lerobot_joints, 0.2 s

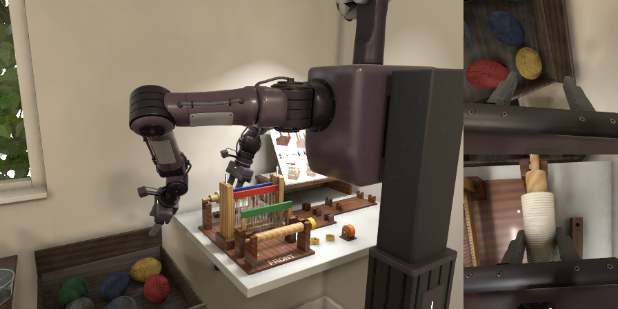R joints 86 3 -104 69 -54 5 -113, 531 125 120, 8 35 -93, 100 1 9, 44. L joints 93 72 -130 103 -25 -34 5, 529 425 74, 57 23 -79, 82 -28 50, 70. Torso joints 744. Base. Camera -530 713 537, 85 -48 -21, -49 -87 0
{"right_j1.pos": 86.2, "right_j2.pos": 2.8, "right_j3.pos": -104.3, "right_j4.pos": 69.3, "right_j5.pos": -54.0, "right_j6.pos": 4.5, "right_j7.pos": -113.2, "right_grip.pos": 40, "left_j1.pos": 93.4, "left_j2.pos": 72.4, "left_j3.pos": -130.2, "left_j4.pos": 102.9, "left_j5.pos": -25.0, "left_j6.pos": -34.1, "left_j7.pos": 4.9, "left_grip.pos": 63, "t1.pos": 743.8, "forward.pos": 0.0, "left.pos": 0.0, "turn_left.pos": 0.0}

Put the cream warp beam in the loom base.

{"right_j1.pos": 86.2, "right_j2.pos": 2.6, "right_j3.pos": -104.2, "right_j4.pos": 69.3, "right_j5.pos": -54.3, "right_j6.pos": 4.3, "right_j7.pos": -112.8, "right_grip.pos": 31, "left_j1.pos": 93.4, "left_j2.pos": 72.5, "left_j3.pos": -130.2, "left_j4.pos": 102.9, "left_j5.pos": -24.9, "left_j6.pos": -34.1, "left_j7.pos": 4.9, "left_grip.pos": 63, "t1.pos": 743.9, "forward.pos": 0.1, "left.pos": -0.1, "turn_left.pos": 0.0}
